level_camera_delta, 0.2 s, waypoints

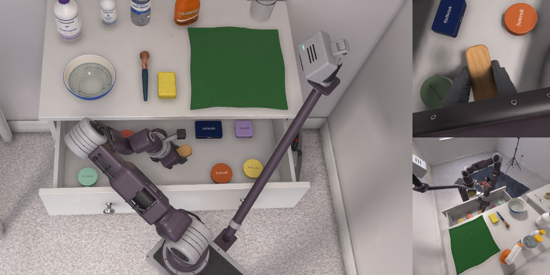R 80 1480 673, 41 88 26, 54 0 -84, 35. Camera 2328, 10 89 44, 99 -11 0

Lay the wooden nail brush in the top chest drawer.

R499504500500500501490
